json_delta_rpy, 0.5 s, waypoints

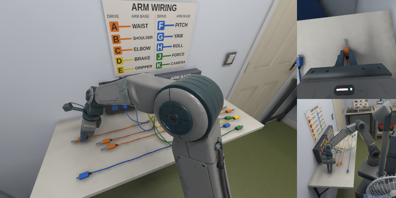R 305 487 19, -23 44 -87, 90 44 -1, 15. Base. Head 6 36. Camera 11 160 463, 81 9 -58, 11 -99 0

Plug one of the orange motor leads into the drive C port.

{"arm": {"position": {"x": 20.2, "y": -39.7, "z": 86.3}, "rotation": {"roll": 0.1, "pitch": -0.4, "yaw": -16.4}, "grip": 0.00}}
